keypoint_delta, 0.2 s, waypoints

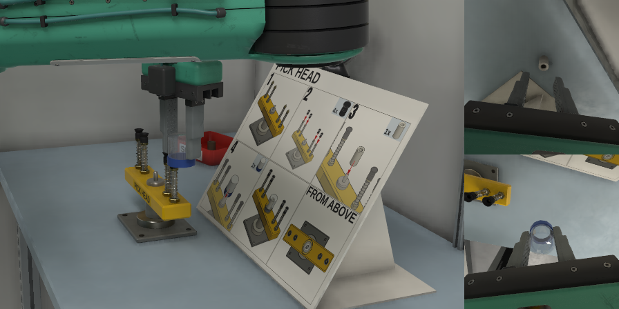R -63 273 1009, 1 100 0, 72 0 -69, 35. L 175 389 1362, -9 98 -18, 88 0 -47, 38. Base. Camera 460, 0 27 96, 100 -2 0

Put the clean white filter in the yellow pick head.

R500500500507500493493500507 L502526500499500499499500499 B500500500
